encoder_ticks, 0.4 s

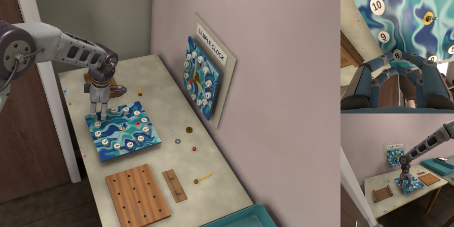R joints -38 44 88 8 53 140, 763 397 860, -13 4 -99, -29 -96 0, 17, tips 18 -15 146, 18 17 146, -18 6 143, -18 -6 142. Torso joints 371. Base. Camera 630 -412 1723, 32 60 -73, 91 -40 7
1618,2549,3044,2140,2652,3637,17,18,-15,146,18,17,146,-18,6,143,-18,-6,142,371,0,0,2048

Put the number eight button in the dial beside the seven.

1618,2555,3046,2141,2644,3636,3,18,-14,146,18,16,145,-18,6,143,-18,-6,142,371,0,0,2048
